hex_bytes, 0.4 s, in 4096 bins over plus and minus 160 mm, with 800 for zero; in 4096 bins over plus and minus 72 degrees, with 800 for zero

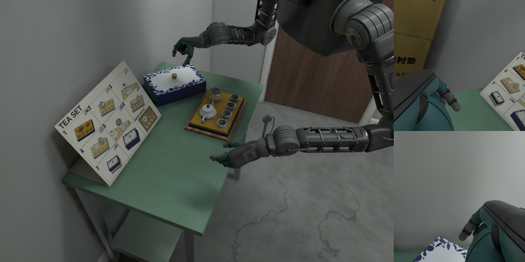R -80 755 1175, -46 88 -14, -62 -20 76, 39, tips 15 10 124, 15 84 126, 6 44 74, -10 40 66. L 74 795 672, -62 55 56, 67 0 74, 35, tips 15 -12 124, 15 -81 125, 6 -43 74, -10 -40 66. Base. Camera 970, 0 72 70, 100 0 0

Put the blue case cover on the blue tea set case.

6B0A437538417679B297F800800800800800800800800800800800800800800800800800800A21800800800800800800800800800800800800800800800
